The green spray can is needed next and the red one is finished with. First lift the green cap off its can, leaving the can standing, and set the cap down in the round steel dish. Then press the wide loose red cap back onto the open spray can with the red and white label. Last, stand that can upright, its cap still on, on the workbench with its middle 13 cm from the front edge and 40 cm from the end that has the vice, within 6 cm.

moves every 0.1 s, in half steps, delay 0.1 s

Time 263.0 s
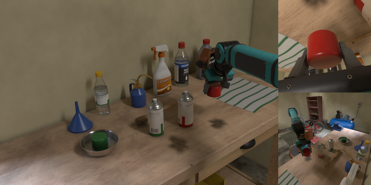C525 R572640553488588545404500473060

R411426455500484500500
R396460444500486500500
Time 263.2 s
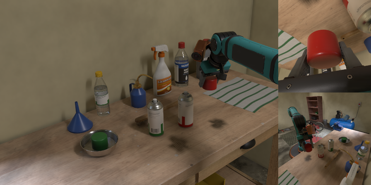C525 R566631550486589544405500469060

R393484441500486500500
R404500445501488502500
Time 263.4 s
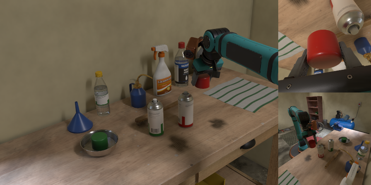C525 R556628545484589544406501465060

R421504452499488503500
R451502468
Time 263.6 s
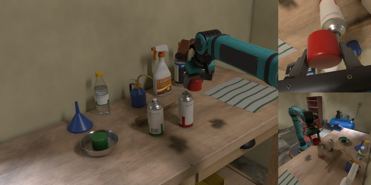C525 R548628541483588543408501462060

hold
hold
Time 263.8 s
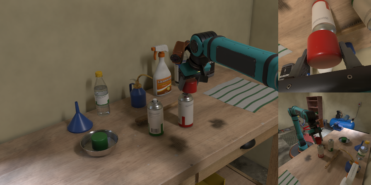C525 R544629538481589543409500460060

hold
hold
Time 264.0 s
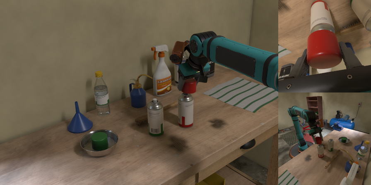C525 R543629538481589542409499459060

hold
hold
R504498498
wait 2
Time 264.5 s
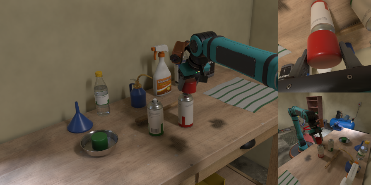C525 R543629538481589542409499459060

hold
R491506513502500499500
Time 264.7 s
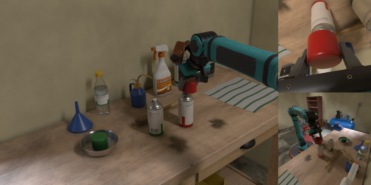C525 R544629538481589542409499459060

R483516529
R482532531
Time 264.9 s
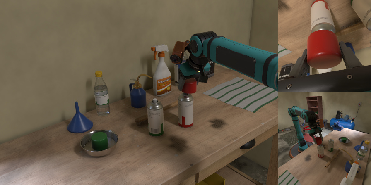C525 R543629539481588543409500459060

R489540519
R497542504
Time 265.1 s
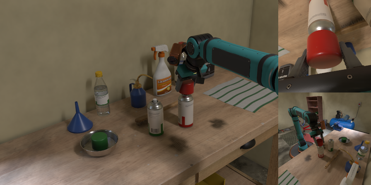C525 R541633542481589543409500459061

R499538498502500499490
R501532497
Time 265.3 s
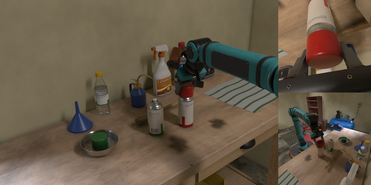C525 R541636543481588543409500459063

R499524498
R501516497
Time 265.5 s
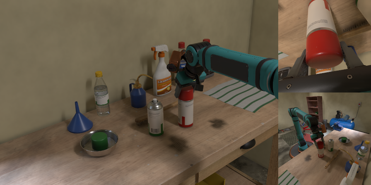C525 R541640543482588543409501459064

R501518497
hold
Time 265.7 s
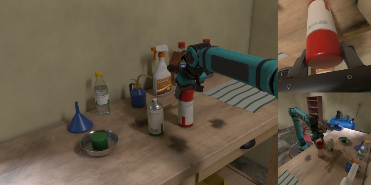C525 R541640543481588544409501459065

R500516500
R500506500
